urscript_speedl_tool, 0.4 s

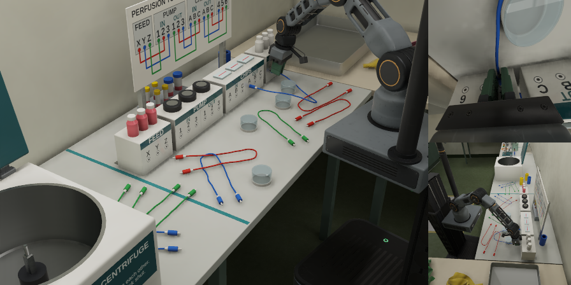R 229 847 1899, -17 98 9, -55 -2 -83, 10. Base. Camera 903, -1 53 85, 100 2 0

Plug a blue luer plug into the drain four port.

speedl(in_tool([-0.010, 0.002, -0.001, -0.03, -0.12, 0.00]), a=5)
rq_move(255)
set_base([0.000, 0.000, -0.002])
